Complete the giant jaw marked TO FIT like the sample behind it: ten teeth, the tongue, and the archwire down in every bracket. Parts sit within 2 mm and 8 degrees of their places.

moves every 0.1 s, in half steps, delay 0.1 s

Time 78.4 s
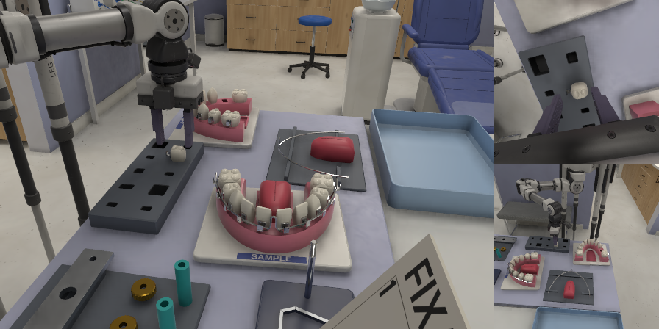C529 R464589424500600500599500483047e389531373

R500526500500500500492
R500514500
hold
hold
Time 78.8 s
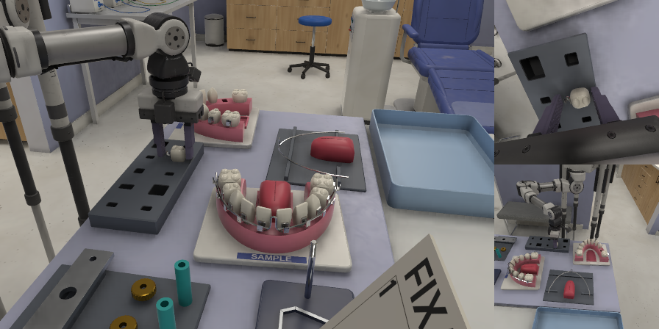C529 R464594424500600500599500483047e389533373

hold
R500500500500500500492
hold
hold
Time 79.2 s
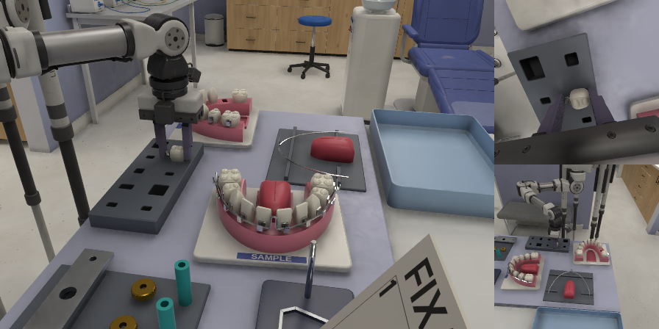C529 R464594424500600500599500483038e389533373

hold
R500484500
R500464500
R500440500500510500500
R502424501500520500500e500468500
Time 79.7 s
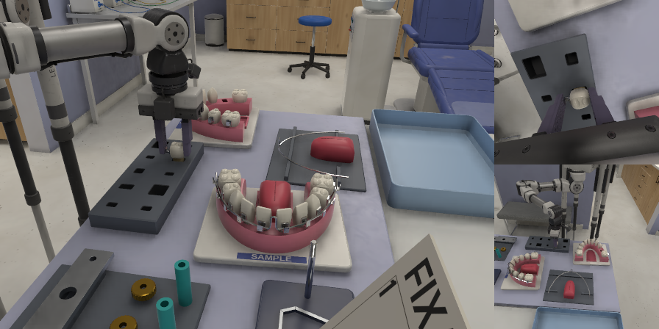C529 R464589424500600500598500482038e389529373

R503418509500528500500e508464503
R505422521500532500500e522464507
R514440548500534500500e540458512
R520462574500536500500e561464520
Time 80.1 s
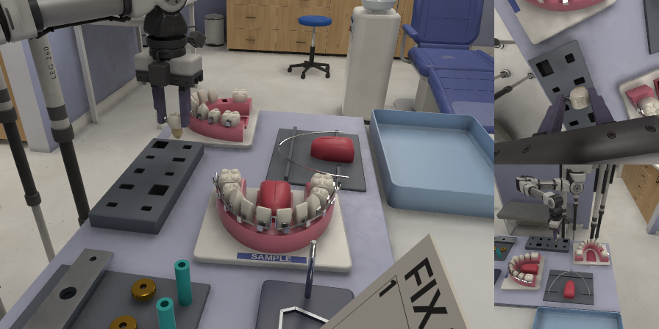C529 R465572427500600500593500462038e393522375

R524482589500536500500e576474527
R526492593500538500500
R527500596502538501500
R526502597500538500500
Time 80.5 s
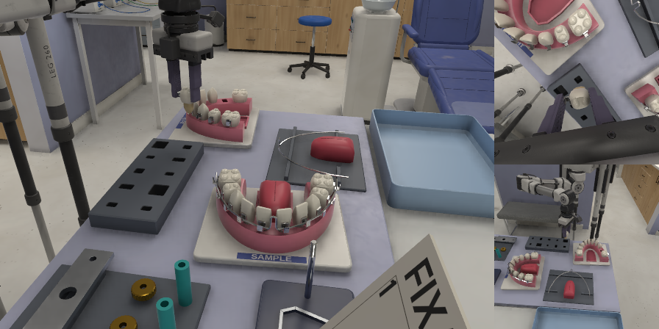C529 R470569445500600499580500440038e409516381

R526502597500538500500
R527500596501538498500
R525500594501538498500
R525502594500540500500
